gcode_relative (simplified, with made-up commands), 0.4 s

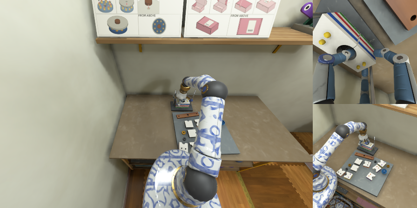R 656 -35 77, 12 10 -99, -33 94 5, 51, tips 0 -35 146, 28 15 145, -30 17 147. Base. Camera 18 152 776, 66 1 -75, 1 -100 0

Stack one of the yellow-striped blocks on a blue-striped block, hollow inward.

G91 G1 X0.1 Y0.1 Z8.7 A0.0 B0.0 C0.0 S54.4
M100 (thumb) 0.0 -1.4 0.0
M100 (index) 0.7 1.1 0.2
